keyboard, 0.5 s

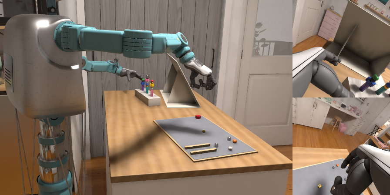R 240 268 1097, 10 98 14, 82 0 -58, 13, tips 17 27 107, 17 67 108, 6 43 74. L -56 368 1758, 48 37 -80, -82 -12 -55, 96, tips 15 12 123, 21 -106 124, 4 -106 125. Base. Camera 463, 0 27 96, 100 -2 0

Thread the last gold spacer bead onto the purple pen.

R> d6 f115 s14 e4
